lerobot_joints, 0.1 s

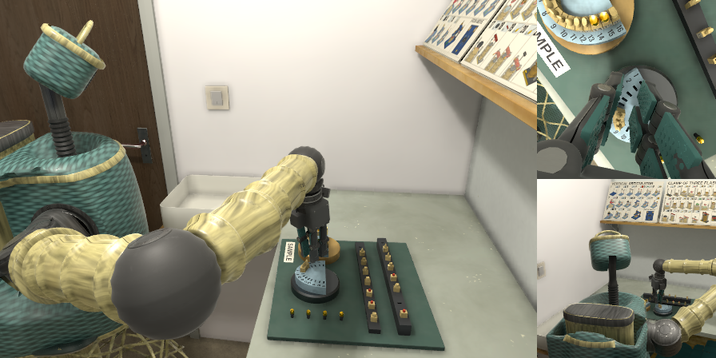R joints 119 42 73 118 -74 -76 36, 643 -83 100, 11 8 -99, 60 -80 0, 19. Torso joints 492. Base. Camera 555 -885 646, -2 91 -40, 100 0 -4
{"j1.pos": 118.8, "j2.pos": 42.1, "j3.pos": 72.7, "j4.pos": 118.1, "j5.pos": -74.5, "j6.pos": -76.2, "j7.pos": 35.7, "grip.pos": 17, "t1.pos": 492.4, "forward.pos": 0.0, "left.pos": 0.0, "turn_left.pos": 0.0}

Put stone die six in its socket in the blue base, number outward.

{"j1.pos": 119.2, "j2.pos": 40.5, "j3.pos": 72.2, "j4.pos": 116.5, "j5.pos": -72.1, "j6.pos": -79.1, "j7.pos": 34.9, "grip.pos": 17, "t1.pos": 492.3, "forward.pos": 0.0, "left.pos": 0.0, "turn_left.pos": 0.0}
